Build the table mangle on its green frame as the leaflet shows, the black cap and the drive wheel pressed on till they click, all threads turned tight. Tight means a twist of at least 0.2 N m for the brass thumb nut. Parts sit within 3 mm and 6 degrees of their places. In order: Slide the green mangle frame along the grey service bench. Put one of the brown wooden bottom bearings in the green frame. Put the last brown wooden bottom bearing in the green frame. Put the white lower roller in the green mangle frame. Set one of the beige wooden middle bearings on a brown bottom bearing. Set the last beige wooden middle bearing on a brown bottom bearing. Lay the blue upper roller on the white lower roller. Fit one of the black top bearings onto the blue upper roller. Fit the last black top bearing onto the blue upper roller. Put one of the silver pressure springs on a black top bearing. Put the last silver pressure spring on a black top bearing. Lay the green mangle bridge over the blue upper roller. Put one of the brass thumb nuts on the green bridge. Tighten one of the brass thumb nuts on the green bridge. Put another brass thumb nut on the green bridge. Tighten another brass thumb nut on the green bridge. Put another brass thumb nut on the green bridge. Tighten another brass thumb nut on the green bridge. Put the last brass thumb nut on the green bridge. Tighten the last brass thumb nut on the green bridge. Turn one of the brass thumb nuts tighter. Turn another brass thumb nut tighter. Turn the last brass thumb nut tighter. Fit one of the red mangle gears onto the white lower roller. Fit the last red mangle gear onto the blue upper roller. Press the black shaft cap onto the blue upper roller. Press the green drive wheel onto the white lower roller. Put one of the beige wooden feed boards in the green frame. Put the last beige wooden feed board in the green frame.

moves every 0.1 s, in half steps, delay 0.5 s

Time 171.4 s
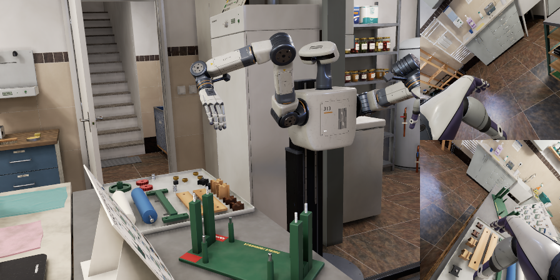C512 R503555599500600500535500406096t515488623i521606624m504606625r487607622l472604602e568489612 L673560547500600500465500594096t515512623i521394624m504394625r487393622l472396602e722529629

hold
R500496500 L500496500
R500484500e500484500 L500484500e500484500
R500468500e500466500 L500468500e500466500
R500452500e500452500 L500452500e500452500
R501442502e501450502 L501442502e498446501
R500442500e501452502 L500442500e498448501
R500448500e501452502 L500448500e498450501
R500454500e500454500 L500454500e500454500
R500456500e500454500 L500456500e500456500
R500454500e499454498 L500454500e500456500
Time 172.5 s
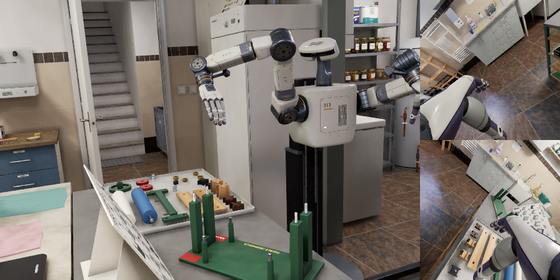C512 R503550599500600500535500406096t515488623i521606624m504606625r487607622l472604602e568484612 L673555547500600500465500594096t515512623i521394624m504394625r487393622l472396602e722523629

R500454500e500454500 L500454500e500454500
R500456500e499454498 L500456500e500454500
R500466500e496456498 L500466500e502458499
R500482500e496470498 L500480500e503474498
hold
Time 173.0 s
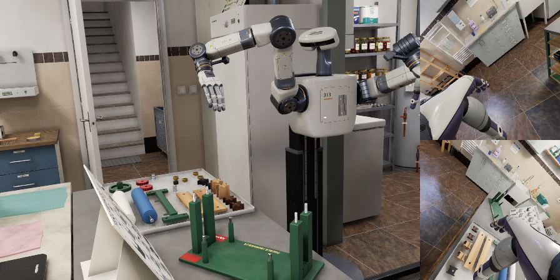C512 R503537599500600500535500406096t515488623i521606624m504606625r487607622l472604602e569473612 L673542547500600500465500594096t515512623i521394624m504394625r487393622l472396602e722511629

hold
hold
hold
hold
B500500499
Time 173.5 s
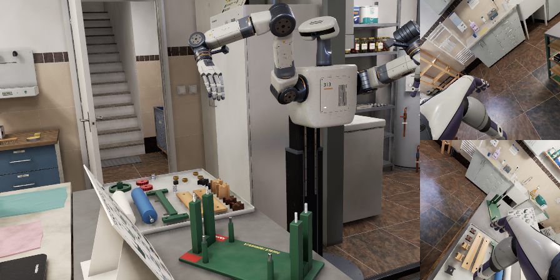C512 R503528599500600500535500406096t515488623i521606624m504606625r487607622l472604602e568462612 L673533547500600500465500594096t515512623i521394624m504394625r487393622l472396602e722501629

B500500495
B500500489
B500500481
B500500474
B500500467
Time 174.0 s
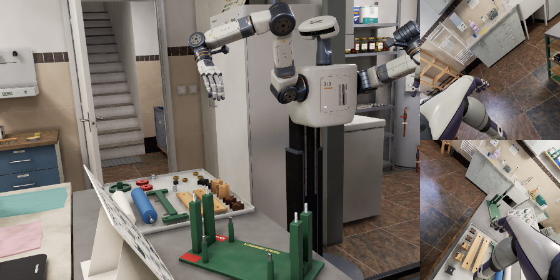C512 R503528599500600500535500406096t515488623i521606624m504606625r487607622l472604602e568462611 L673533547500600500465500594096t515512623i521394624m504394625r487393622l472396602e722502629

B500500460
B500500454
B500500449
B500500443
B500500437
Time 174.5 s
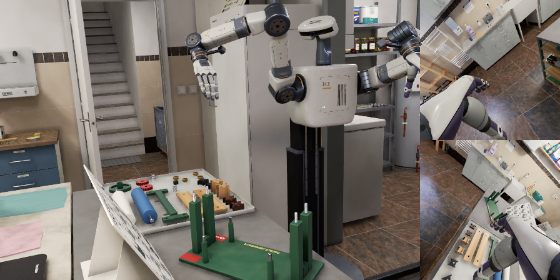C512 R498528607500600500529500404096t515488623i521606624m504606625r487607622l472604602e564462615 L664533545500600500471500596096t515512623i521394624m504394625r487393622l472396602e719502624

B500500432
B500500428
B500500425
B500500421
B500500418
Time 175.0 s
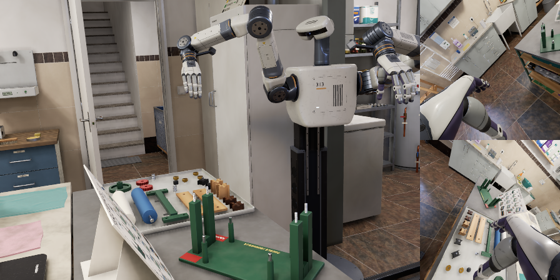C512 R483528632500600500511500401096t515488623i521606624m504606625r487607622l472604602e551462627 L635533540500600500489500599096t515512623i521394624m504394625r487393622l472396602e705502609

B500500415
B500500414
B500500413
B500500413
B500500413
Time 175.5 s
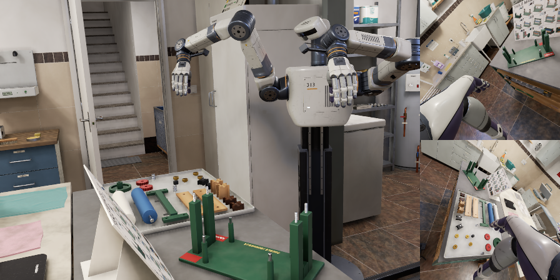C512 R471528673500600500484500401096t515488623i521606624m504606625r487607622l472604602e535462649 L592533544500600500516500599096t515512623i521394624m504394625r487393622l472396602e679502592

B500500414
B500500415
B500500417
B500500419
B500500422
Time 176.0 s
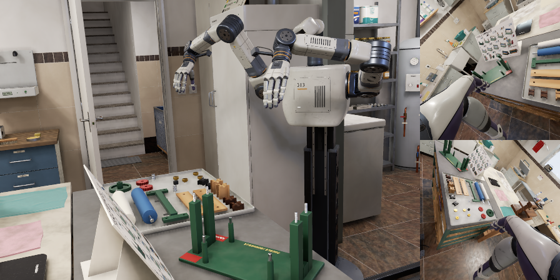C512 R471528723500600500453500411096t515488623i521606624m504606625r487607622l472604602e525462680 L546533562500600500547500589096t515512623i521394624m504394625r487393622l472396602e643502580

B500500425
B500500430
B500500434
B500500439
B500500445
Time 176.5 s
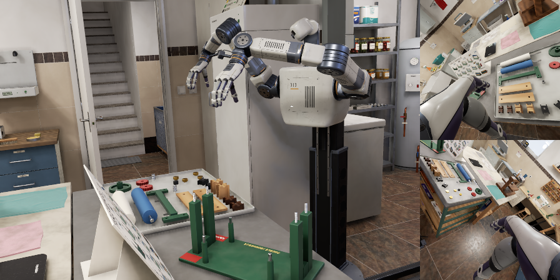C512 R487528768500600500429500430096t515488623i521606624m504606625r487607622l472604602e524462711 L509533592500600500571500570096t515512623i521394624m504394625r487393622l472396602e607502580

B500500451
B500500456
B500500462
B500500469
B500500476
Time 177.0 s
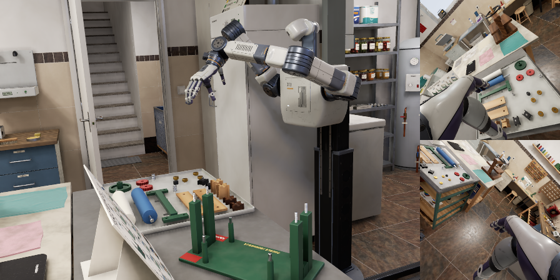C512 R508528800500600500414500449096t515488623i521606624m504606625r487607622l472604602e532462736 L487533624500600500586500551096t515512623i521394624m504394625r487393622l472396602e579502589

B500500483
B500500490
B502500497
B511500500
B525500501
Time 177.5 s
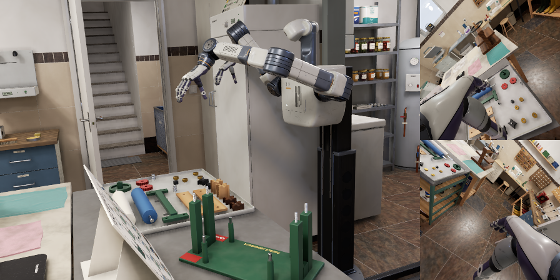C512 R524528816500600500408500462096t515488623i521606624m504606625r487607622l472604602e539462750 L479533644500600500592500538096t515512623i521394624m504394625r487393622l472396602e563502597

B539499501
B550499501
B558500500
B562499500
R502498499 B561499501
